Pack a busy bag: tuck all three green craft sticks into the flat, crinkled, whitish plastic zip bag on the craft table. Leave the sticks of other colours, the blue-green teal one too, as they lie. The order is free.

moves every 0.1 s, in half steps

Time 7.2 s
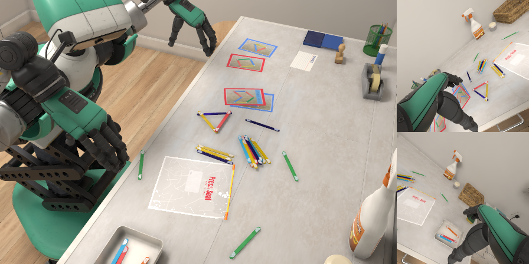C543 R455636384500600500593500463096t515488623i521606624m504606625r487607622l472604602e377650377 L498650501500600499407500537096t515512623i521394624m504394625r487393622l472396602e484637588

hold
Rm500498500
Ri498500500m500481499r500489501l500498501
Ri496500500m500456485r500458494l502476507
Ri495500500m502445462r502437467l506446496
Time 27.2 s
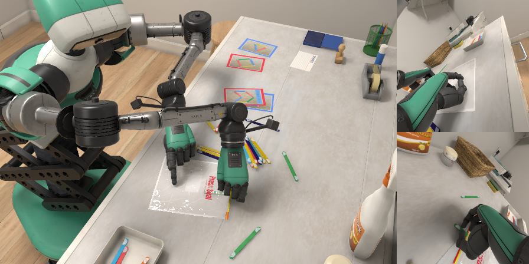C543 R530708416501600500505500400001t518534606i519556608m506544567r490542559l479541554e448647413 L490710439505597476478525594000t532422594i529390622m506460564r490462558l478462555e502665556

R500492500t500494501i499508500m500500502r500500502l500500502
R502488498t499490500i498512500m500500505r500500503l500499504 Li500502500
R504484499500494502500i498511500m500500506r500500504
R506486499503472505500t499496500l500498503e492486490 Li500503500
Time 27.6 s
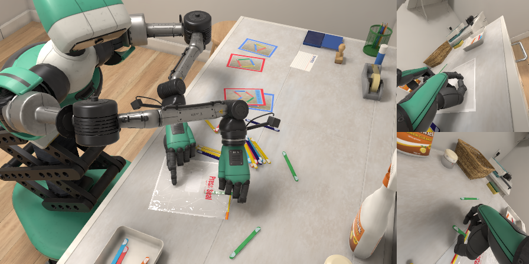C543 R530706415500600500508500400017t517524607i517568608m506543572r490541563l478540557e448646413 L490710439505597476478524594000t532422594i529390621m506460564r490462558l478462555e502665556

R508488499507448509500t500499500m500500503r500500502l500499502e480482476
R509490497508432514500r499500502
R509490497508428514500
R509492497508426514500l501500501
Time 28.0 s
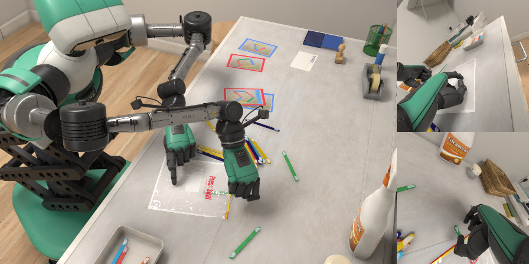C543 R532704415489599503553508416017t517524607i517570608m506543574r490541565l478539559e443644407 L490710439505597476478524594000t532422594i529390621m506460564r490462558l478462555e502665556

R509496497508426514500r500499501e477504470
R510498500510426512500
R510498500510428512500 Li499502501
R508502499508432514500r500500501 Li499502501
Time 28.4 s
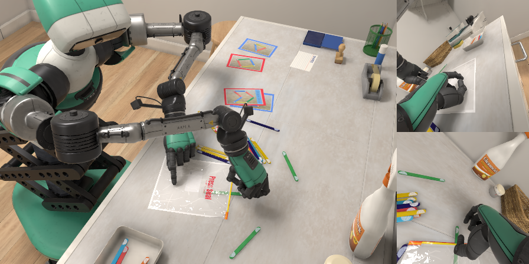C543 R533703415478598501587519455018t517524607i517570608m506543574r490540566l479539560e440646402 L490710439505597476478524594000t532422594i529391621m506460564r490462558l478462555e502665556

R506504501506436511500
R506504501507444509500
R504504499507454507500 Li500502501
R502504500503472505500
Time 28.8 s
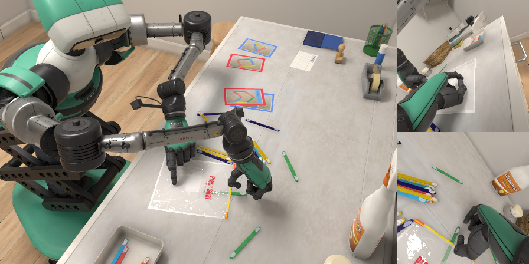C543 R534704415473596496596527490018t517524607i517570608m506543574r490541566l479539560e441651401 L490710439505597476478524594000t532422594i529391621m506460564r490462558l478462555e502665556

hold
Li500502501
hold
Rt496499505
Rt490495510
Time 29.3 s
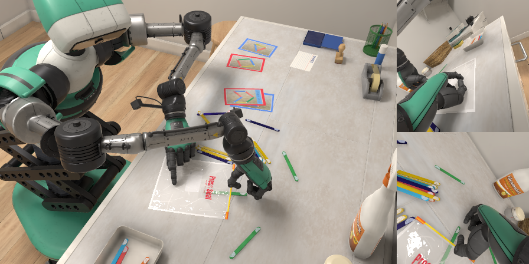C543 R534704415473596495596527492018t516524608i517570608m506543574r490541566l479539560e441652401 L490710439505597476478524594000t532422594i529390622m506460564r490462558l478462555e502665556

Rt489488509 Li500501501
R500498500t491479506
Rt493476503
Rt495477501
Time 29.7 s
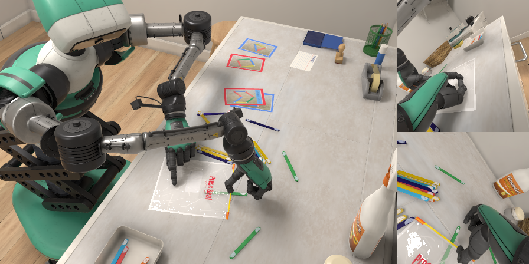C543 R534704415473596495596527492038t504504618i517570608m506543574r490541566l479539560e441652401 L490710439505597476478524594000t532422594i529389622m506460564r490462558l478462555e502665556

Rt496480499
Rt497485498
Rt498488498 Li499503500
Rt499491498
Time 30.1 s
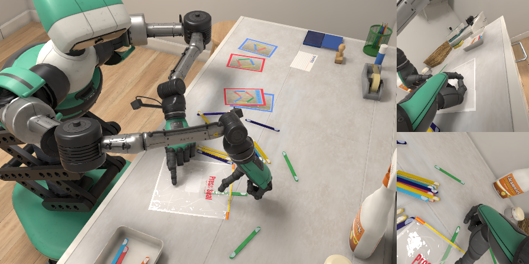C543 R534704415473596495596527492060t500482617i517570608m506543574r490541566l479539560e441652401 L490710439505597476478524594000t532422594i529390622m506460564r490462558l478462555e502665556

Rt499492497
Rt499493496 Li500503501
hold
hold
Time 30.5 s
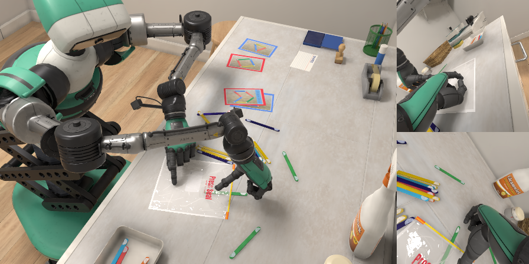C543 R534704415473596495596527492069t499473614i517570608m506543574r490541566l479539560e441652401 L490710439505597476478524594000t532422594i529390621m506460564r490462558l478462555e502665556

R500504500501500496500e495494495
R498508502499500492500
R498510502
R500508502
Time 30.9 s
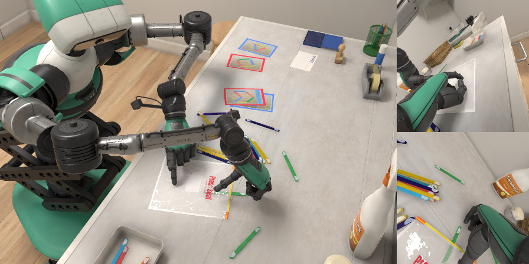C543 R534706415476597495597523492070t499472613i517570608m506543574r490541566l479539560e439651400 L490710439505597476478524594000t532422594i529390621m506460564r490462558l478462555e502665556

R500508502
R500508500
R500506500500500498500
R500506500
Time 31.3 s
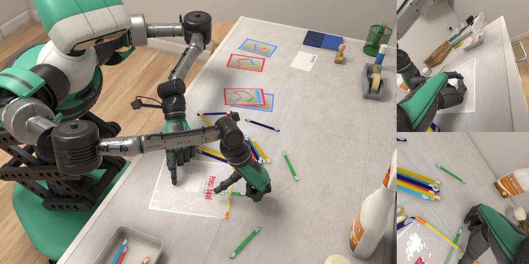C543 R534707416477597495597523492070t499472613i517570608m506543574r490541566l479539560e439652399 L490710439505597476478524594000t532422594i529390621m506460564r490462558l478462555e502665556

R498506500
R498506500
R500500500
hold
hold
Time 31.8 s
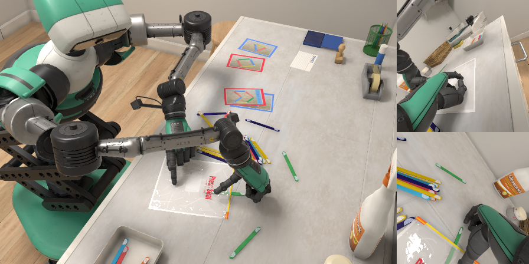C543 R534708416477597495597523492070t499472613i517569608m506543574r490541566l479539560e439652399 L490710439505597476478524594000t532422594i529390621m506460564r490462558l478462555e502665556

Li500502502
hold
hold
Li500503501
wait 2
R494498501 Li500503500
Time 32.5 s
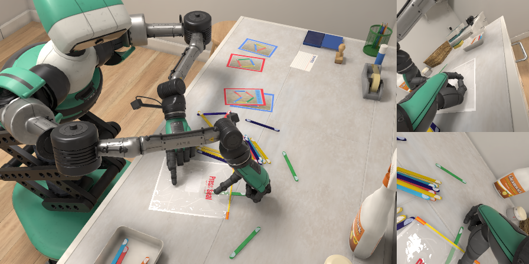C543 R534708416477597495597523492070t499472613i517570608m506543574r490541566l479539560e439652399 L490710439505597476478525594000t532422594i529390622m506460564r490462558l478462555e502665556

R486498502500498502500
R482498501
R480498501
R482498501
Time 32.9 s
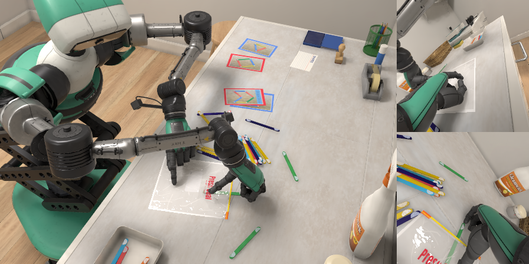C543 R530708416476597494597523493070t499472613i517570608m506543574r490541566l479539560e437651397 L490710439505597476478524594000t532422594i529390621m506460564r490462558l478462555e502665556

R484498501
R484500501
R484500501
R487500502
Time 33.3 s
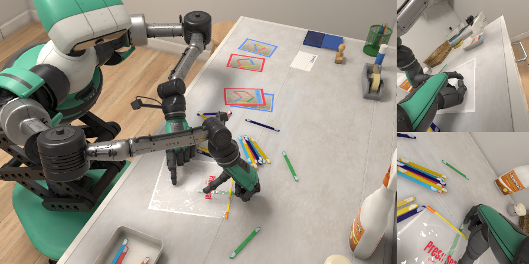C543 R527708416476597494597523493070t499472613i517570608m506543574r490541566l479539560e434651394 L490710439505597476478524594000t532422594i529390621m506460564r490462558l478462555e502665556

hold
Li500503501
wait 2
Li499502502
R495500503
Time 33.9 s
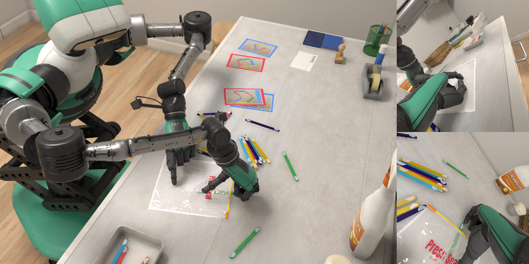C543 R527708416476597495597524493070t499472613i517570608m506543574r490541566l479539560e434651394 L490710439505597476478524594000t532422594i529390622m506460564r490462558l478462555e502665556

R489500504
R485500504
R484500501
R484500499 L500502500i500502500
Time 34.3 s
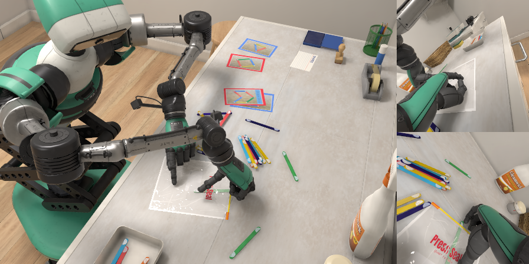C543 R524708417476597494597523493070t499472613i517570608m506543574r490541566l479539560e432651392 L490710439505597476478525594000t532422594i529390622m506460564r490462558l478462555e502665556

R484500499
Li500503500
hold
hold
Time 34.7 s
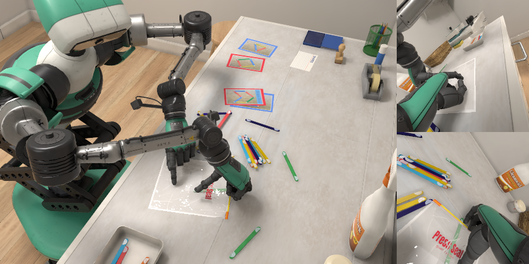C543 R522708417476597495597523493070t499472613i517570608m506543574r490541566l479539560e430651391 L490710439505597476478524594000t532422594i529391621m506460564r490462558l478462555e502665556

hold
hold
R521500497 Li500502501
R537500496
R533500498 L500502500
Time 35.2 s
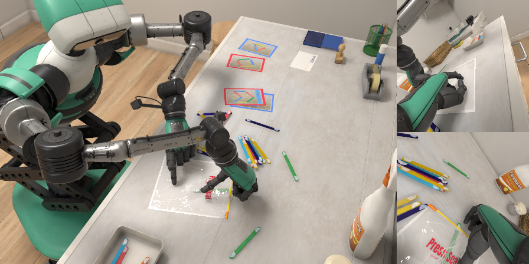C543 R527708416476597495597524493070t498472613i517570608m506543574r490541566l479539560e433651393 L490710439505597476478524594000t532422594i529391621m506460564r490462558l478462555e502665556

R514500500e514494513
hold
hold
R500500500
Li500501501
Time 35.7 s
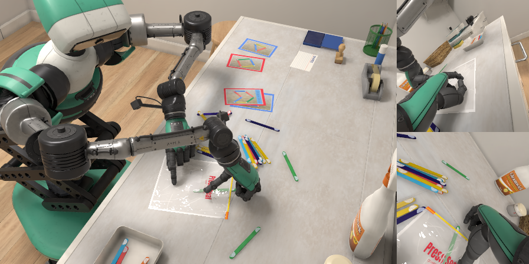C543 R528708416476597495597524493070t499472613i517569608m506543574r490541566l479539560e435650395 L490710439505597476478524594000t532422594i529391621m506460564r490462558l478462555e502665556

R498500500500498500500
R490500510500488500500
R482500521500478500500 Li499502501
R485500516500482500500
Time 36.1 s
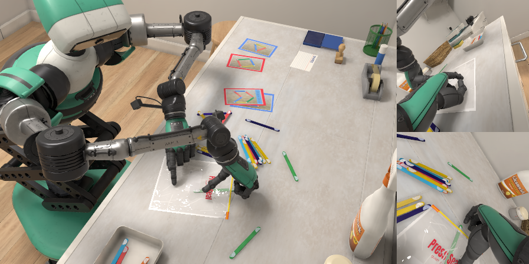C543 R526708418477597492597523500070t499472613i517570608m506543574r490541566l479539560e433651394 L490710439505597476478524594000t532422594i529390621m506460564r490462558l478462555e502665556

R491500507
R490500500
R486500498 Li500503500
R487500496
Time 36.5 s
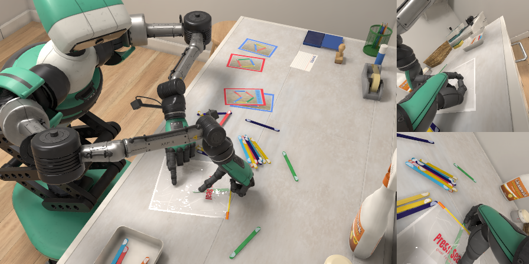C543 R524708419477597492597523504070t499472613i517570608m506543574r490541566l479539560e431651392 L490710439505597476478524594000t532422594i529390621m506460564r490462558l478462555e502665556

R488500498
hold
hold
hold
R502502500 Li500502501
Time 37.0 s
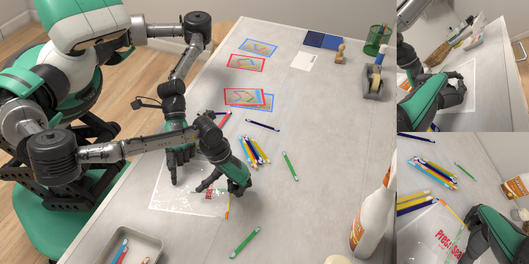C543 R522708419477597492597523504070t499472613i517570608m506543574r490541566l479539560e430651391 L490710439505597476478524594000t532422594i529390621m506460564r490462558l478462555e502665556

hold
R492502501 L500502500i500503502
R484502499
R486502500
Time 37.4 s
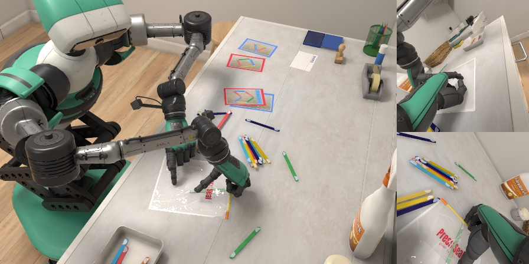C543 R521708419477597492597523504070t499472613i517570607m506543574r490541566l479539560e429651390 L490710439505597476478525594000t532422594i529390621m506460564r490462558l478462555e502665556

R492500499
L500502500
hold
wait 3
R498500500
